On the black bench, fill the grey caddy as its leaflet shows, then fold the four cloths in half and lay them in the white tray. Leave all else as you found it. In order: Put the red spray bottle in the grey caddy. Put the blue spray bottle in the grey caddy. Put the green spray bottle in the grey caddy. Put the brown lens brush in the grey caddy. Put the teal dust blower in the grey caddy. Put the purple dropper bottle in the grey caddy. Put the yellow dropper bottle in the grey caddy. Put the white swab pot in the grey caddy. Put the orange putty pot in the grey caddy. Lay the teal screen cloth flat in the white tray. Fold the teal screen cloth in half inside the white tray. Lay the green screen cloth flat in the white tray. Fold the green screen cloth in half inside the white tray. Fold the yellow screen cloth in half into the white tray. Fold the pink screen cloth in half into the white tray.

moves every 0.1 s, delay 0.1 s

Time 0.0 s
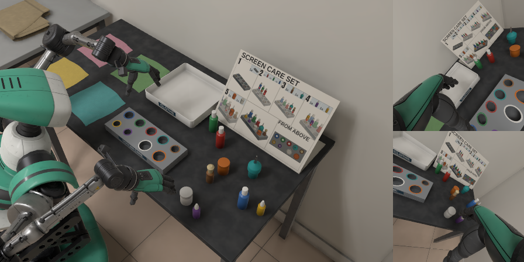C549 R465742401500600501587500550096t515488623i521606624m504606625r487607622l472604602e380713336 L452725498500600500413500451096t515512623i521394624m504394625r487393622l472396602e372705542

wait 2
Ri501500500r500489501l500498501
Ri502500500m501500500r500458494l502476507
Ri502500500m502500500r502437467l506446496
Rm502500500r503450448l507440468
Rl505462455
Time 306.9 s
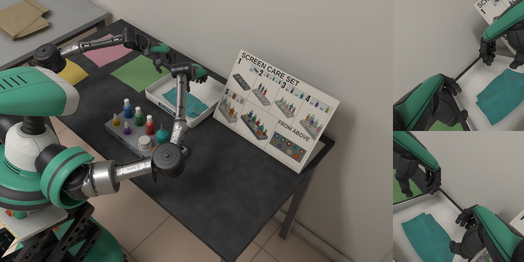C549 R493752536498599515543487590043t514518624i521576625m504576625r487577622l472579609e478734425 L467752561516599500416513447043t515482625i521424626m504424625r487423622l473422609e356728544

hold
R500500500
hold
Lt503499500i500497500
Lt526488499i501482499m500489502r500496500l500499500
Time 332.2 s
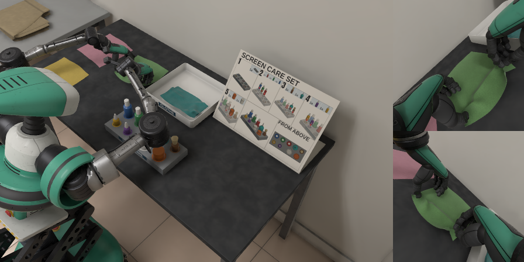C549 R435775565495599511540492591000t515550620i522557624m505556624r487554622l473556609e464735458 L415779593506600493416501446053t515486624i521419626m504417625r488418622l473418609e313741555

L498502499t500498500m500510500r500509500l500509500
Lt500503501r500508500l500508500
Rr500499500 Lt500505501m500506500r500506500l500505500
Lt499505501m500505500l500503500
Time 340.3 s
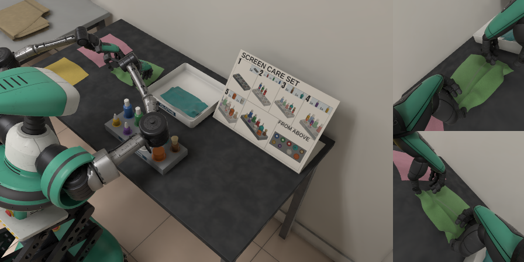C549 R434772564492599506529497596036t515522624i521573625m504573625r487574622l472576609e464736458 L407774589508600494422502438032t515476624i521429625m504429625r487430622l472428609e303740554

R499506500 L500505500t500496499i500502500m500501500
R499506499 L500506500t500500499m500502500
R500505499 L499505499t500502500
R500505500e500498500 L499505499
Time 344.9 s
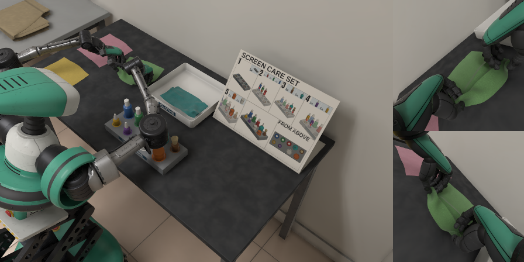C549 R434779567490599505520497598013t515533624i521561625m504561624r487557622l472559609e463739460 L409779591507600495423502436005t516462623i521442625m504442625r487445622l472444609e306741554

Rt500503499m500499500r500499500l500499500
R500501501t500503499
Ri500499500r500499500l500499500
Lm500499500
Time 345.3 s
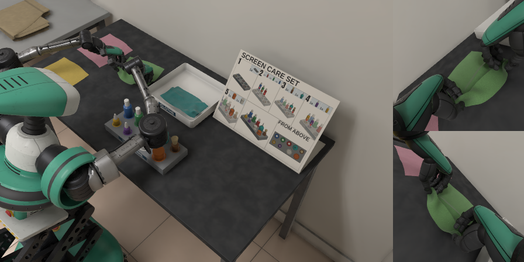C549 R434779568490599505520497598009t515536623i521560625m504559624r487556622l472558609e463739461 L410779591507600495423502436005t516462623i521442625m504442625r487445622l472444609e306741554

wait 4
L500501501
hold
hold
hold
Rt500504499i500498499m500499500 Lt500495499i500502499m500501500
Rt501506499i500497499 Lt500494499i500503499
Ri500497499 Lt500494498
Rt500504499r500499500l501499500 Li499503499r500501500
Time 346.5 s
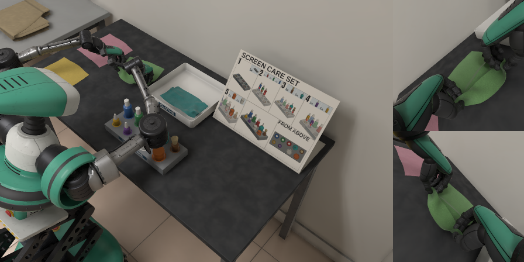C549 R434779568490599505520497598003t516540622i521557624m504559624r487556622l472558609e463739461 L410779591507600495423502436001t516459623i521443624m504442624r487445622l472444609e306741554

Ri500498499m500498500 Lt500496499m500501500
Rr500499500l500499500
Ri500498500l500499500
Rr500499500 Ll500501500
hold
Rt500502499l500499500
Rm500498500r500499500
hold
Lr500501500
hold
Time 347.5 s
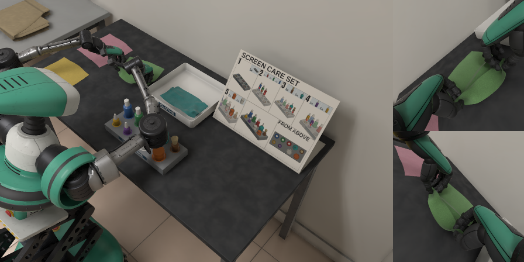C549 R434779568490599505520497598000t515542622i521556625m504557624r487554622l472556609e463739461 L410779591507600495423502436000t516458622i520443624m504443624r487447622l472445609e306741554

Rt501503500i500497499 Lt500496499i500504499m500502500
R500499499t501504499 L500499500
R500497499 L500496500t500495499
R500493500t500504499i499496499m500498500r500499500l500499500 L500493500t500495498i500505499m500502499l500501500
R500490500 L500491499t500494498m500502499r500501500
R500490500 L500490499
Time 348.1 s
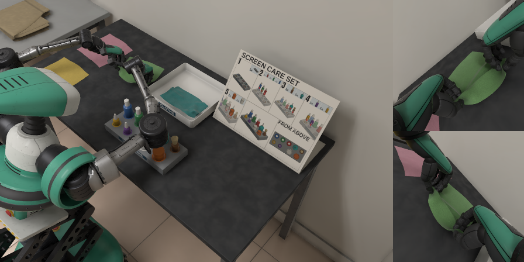C549 R434778568490599505520497598000t516542622i521556625m504557624r487553622l472555609e463739461 L410778591507600495423502436000t516458623i521443625m504443625r487447622l472445609e306741554

R500490500t501505498m500498499r500499500l500499500 L500490500i500505498
R500490500i500495498 L500490501l501501500
R500490500 L500490500m500502499
R501489501 L501488501500501499500
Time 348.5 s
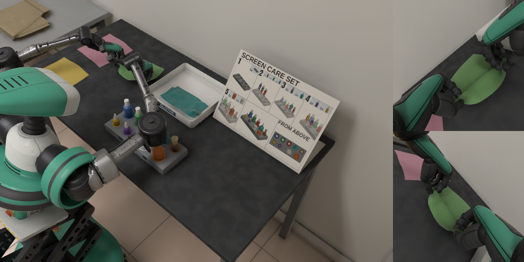C549 R434774568490599505520497598000t515542622i521556625m504556624r487552622l472554609e462737461 L410774591507600495423502436000t516458623i521444625m504444624r487448622l472446609e307740554

R502486502501502499500 L502487502
R503483503501503499500e496489501 L503485503501501499500
R503481504501504500500 L504482504501501498500
R504480504502504500500 L504480505501501497500
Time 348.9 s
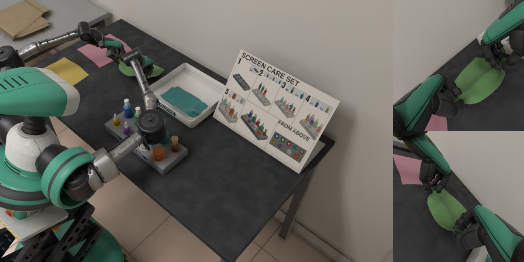C549 R435770569491599506522496597000t515542622i521556625m504556624r487552622l472554609e461734461 L410770592508600494423503437000t516458623i521444625m504444624r487448622l473447609e308739554

R505482504502504499500 L503482506501501498500
R505481505502504499500 L504482506501501498500
R504481505502504499500 L504482506500502498500
R504481505502504499500 L504482506500501498500
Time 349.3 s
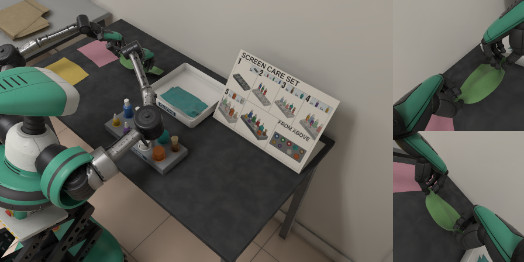C549 R437762571492599509527494596000t515542622i521556625m504556624r487552622l472554609e459731462 L412762595511599496422506438000t516458623i521444625m504444624r487448622l473447609e310736554

R505480504502504500500 L504482505501501498500
R505481504501504500500 L504481504501501498500e505490499
R505481503501504499500 L504481504501501498500e505492499
R504479502502504499500 L504480504501501498500e506494499
